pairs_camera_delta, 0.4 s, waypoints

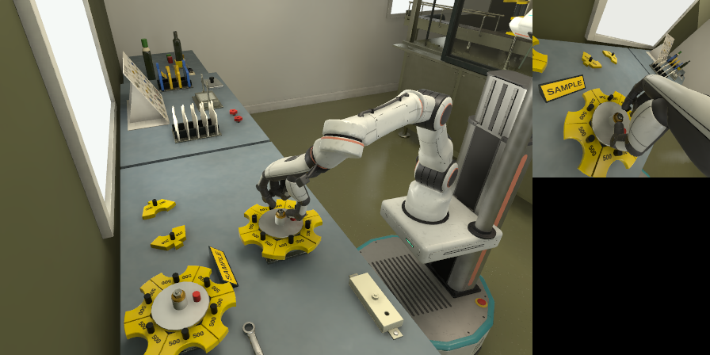R 41 91 930, -1 83 56, -75 -38 55, 19, tips 24 39 155, 24 97 156, 9 62 97, -15 59 83, -32 59 76. Camera 700, -3 -84 -55

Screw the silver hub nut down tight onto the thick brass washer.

position x=-1 y=-11 z=-8 rotation rx=-1.2 ry=+0.8 rz=-1.2 grip=+23 thumb thumb_x=-4 thumb_y=-17 thumb_z=+18 index index_x=-2 index_y=+11 index_z=+17 middle middle_x=+0 middle_y=+0 middle_z=+8 ring ring_x=+1 ring_y=-4 ring_z=+8 little little_x=+1 little_y=-2 little_z=+7
